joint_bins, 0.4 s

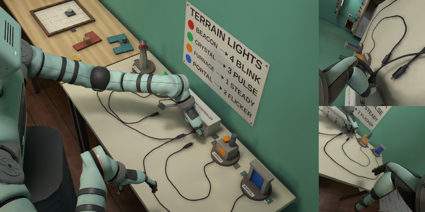R joints 53 72 -40 143 84 -110 112, 419 -207 127, 0 0 -100, 100 0 0, 81, tips 13 -10 103, 18 89 104, 3 90 105. L joints 65 16 -23 57 71 -77 -23, 673 59 28, 22 10 -97, -41 91 1, 3, tips 14 -28 90, 16 -48 91, 5 -38 54. Torso joints 202. Base. Camera 379 -807 1110, 12 68 -72, 99 -17 0

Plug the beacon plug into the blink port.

128 128 128 128 128 128 128 255 128 128 128 128 128 128 128 128 128 133 127 130 116 130 131 120 0 128 128 128 128 128 128 128 128 128 128 128 128 128
